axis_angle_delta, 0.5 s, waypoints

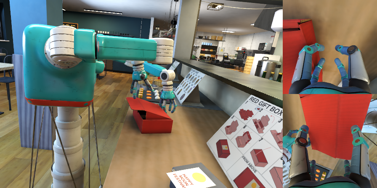R 380 43 938, 25 0 -97, -68 71 -17, 126, tips 0 -73 124, 72 0 124, 0 73 124, -73 0 123. L 559 65 823, 11 -9 -99, 73 69 2, 42, tips 0 27 123, 27 0 123, 0 -28 124, -28 0 123. Base. Camera 150 -870 1180, 23 94 -26, 97 -22 10

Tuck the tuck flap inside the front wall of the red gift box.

right position: 0.2 0.0 -5.0; rotation: -0.05 -1.00 0.00 6.1; thumb: 0.0 0.0 0.0; index: -0.1 0.0 0.0; middle: 0.0 0.0 0.0; ring: 0.0 0.0 0.0
left position: 0.0 0.0 0.0; rotation: 0.37 -0.87 -0.33 0.1; gripper: 4.3; thumb: 0.0 0.0 -0.1; index: -0.1 0.0 0.0; middle: 0.0 -0.1 0.0; ring: 0.0 0.0 0.0
base: 0.0 0.0 0.0
